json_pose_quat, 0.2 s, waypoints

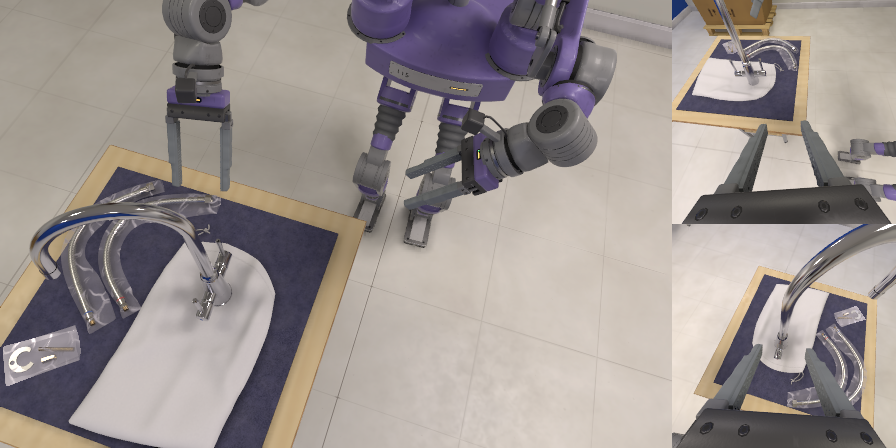R 615 -295 272, 58 12 -81, 22 -98 0, 62. L 501 20 246, 14 -69 -71, -98 -20 0, 48. Camera 969 5 931, -46 -11 -88, -30 95 4
{"right": {"position": [0.615, -0.295, 0.272], "rotation": [0.032, -0.945, -0.104, -0.309], "gripper": 0.062}, "left": {"position": [0.501, 0.020, 0.246], "rotation": [0.242, 0.715, -0.585, 0.297], "gripper": 0.048}}

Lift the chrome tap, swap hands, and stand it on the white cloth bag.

{"right": {"position": [0.572, -0.305, 0.283], "rotation": [0.032, -0.945, -0.105, -0.307]}, "left": {"rotation": [0.241, 0.715, -0.585, 0.297]}}
